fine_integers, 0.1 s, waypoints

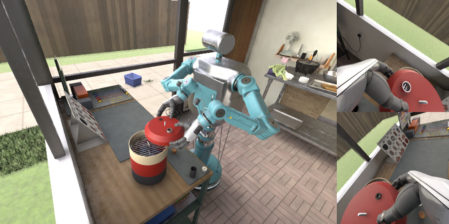R 550 113 329, 68 52 -52, 26 -83 -49, 80, tips 15 -1 125, 22 94 125, 4 94 125. L 590 255 331, 31 -79 -52, -66 -58 48, 80, tips 15 1 125, 21 -94 125, 4 -95 126. Base. Camera 971 702 832, -50 -67 -55, -82 58 5
55013,11267,32946,-23257,-492,-10626,7999,1532,-91,12492,2156,9394,12537,419,9420,12530,59042,25504,33082,21263,-6540,7755,8019,1518,59,12451,2113,-9439,12544,383,-9483,12559,0,0,0

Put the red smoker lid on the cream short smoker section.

59225,10627,32001,-22956,-614,-10568,6525,1540,-81,12495,2178,8490,12633,389,8365,12475,62878,22663,32130,20986,-6688,7669,6505,1526,48,12454,2175,-8624,12624,418,-8281,12554,4,9,-3
